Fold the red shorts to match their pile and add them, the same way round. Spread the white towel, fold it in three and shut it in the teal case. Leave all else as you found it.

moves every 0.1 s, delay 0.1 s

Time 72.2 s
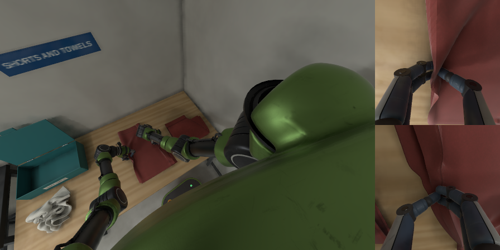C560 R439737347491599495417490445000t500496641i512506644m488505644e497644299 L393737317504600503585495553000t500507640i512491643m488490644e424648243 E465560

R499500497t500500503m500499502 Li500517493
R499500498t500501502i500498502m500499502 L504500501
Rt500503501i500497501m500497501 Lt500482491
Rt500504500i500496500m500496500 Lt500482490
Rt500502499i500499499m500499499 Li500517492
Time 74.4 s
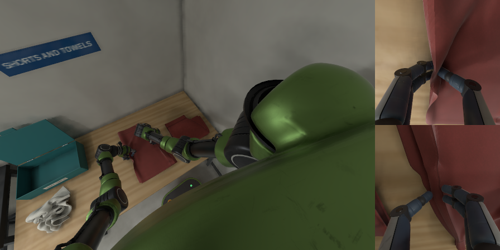C560 R439733346492600495417490445020t500481646i512517647m488518647e498644298 L394737318504600503585495552000t500507641i512491644m488490645e425648243 E465560

R503500501t500493500i500508500m500507500
R503500501i500505500
Rt500493500i500507500m500508500
Rt500492500i500508500m500509500
R501500500i500507500
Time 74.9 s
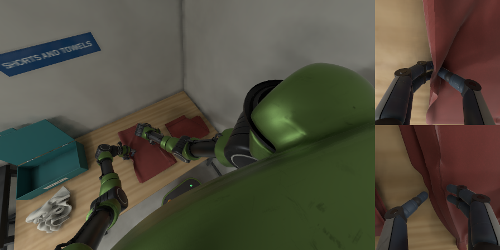C560 R439733347492600495417490445036t500472646i512526647m488526647e498644298 L394737318504600503585495552000t500507641i512491644m488490645e425648243 E465560

hold
hold
hold
R501501500t500499500i500501500m500501500
R501503500
R501505500t500499500i500501500
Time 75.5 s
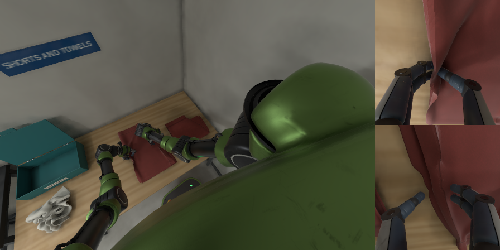C560 R439733347492600495417490445050t500466646i512533647m488533647e498644299 L394737318504600503585495552000t500507641i512491644m488490645e425648243 E465560

R501507499
R501508499
R501508499
R501506500
R501503500
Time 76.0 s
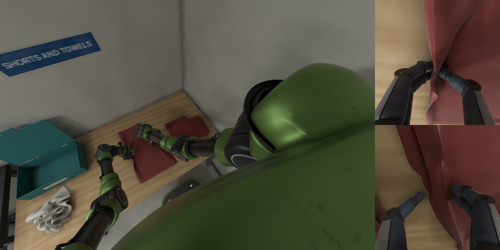C560 R439736347492600495417491445051t500466646i512533647m488533647e497643299 L394737318504600503585495552000t500507641i512491644m488490645e425648243 E465560

Rt500499500
hold
hold
R500502499500499500500t500500501i500499500m500499500
Rt500505499i500496499m500496499
R499502498t500515497i500488498m500488498
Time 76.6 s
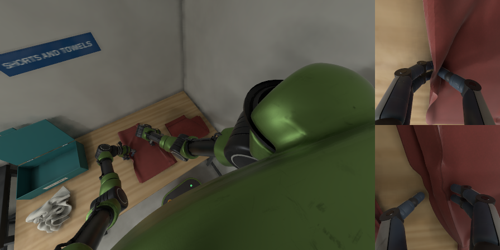C560 R439736347493600495417492445051t500466645i512533647m488533647e496643300 L394737318504600503585495552000t500507641i512491644m488490645e424648243 E465560

R498502498t500519495i500486497m500486497
R498501497499500501500t500524492i500480495m500480495
R499500497t500523491i500479494m500480494
R499500497499500502500t500514495i500485496m500486496
R499499498t500503501i500493499m500494500
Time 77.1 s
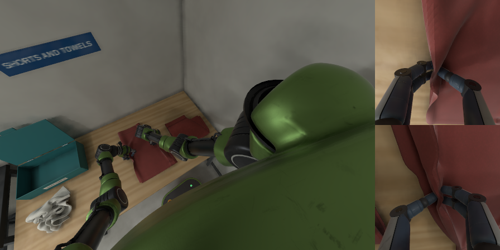C560 R438737346492600495417491444006t500491638i512514642m488514642e495642300 L394737318504600503585495552000t500507641i512491644m488490645e425648243 E465560

R499499498499500502500t500497505i500499502m500499502
R498499498499500502500t500495505i500501502m500500502
R498500498499500502500t500494504i500503502m500502502 Li500518492
R498500498499500502500t500493503i500505502m500505502
R498500498499500502500t500492504i500506503m500506503
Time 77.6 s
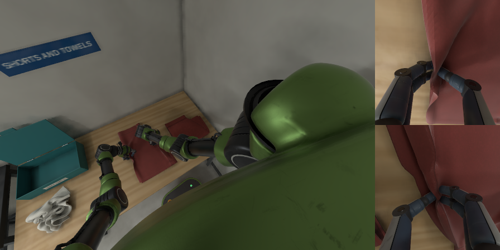C560 R437737346490599493418488445005t500489642i512511644m488511644e496643300 L394737318504600503585495552000t500507641i512491644m488490645e424648243 E465560

R498500497498500503500t500494503
R498500497498500503500t500500501i500499500m500499500
R498501498497500504500t500509496i500492497m500491497
R498502498497500504500t500518491i500484494m500484494
R498501498497500504500t500522488i500481492m500481492
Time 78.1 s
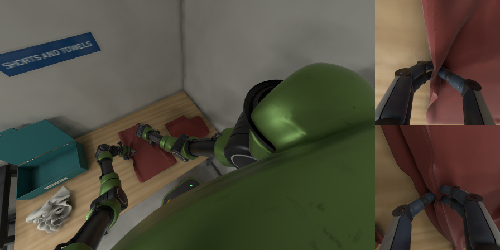C560 R436737345486599491418484445008t500488643i512513645m488513645e496643300 L394737318504600503585495552000t500507641i512491644m488490645e424648243 E465560

R499500498498500504500t500519489i500483492m500484492
R499499497498500503500t500519490m500484493
R499499497i500485493
R498499497i500485493
Rt500519489m500483492
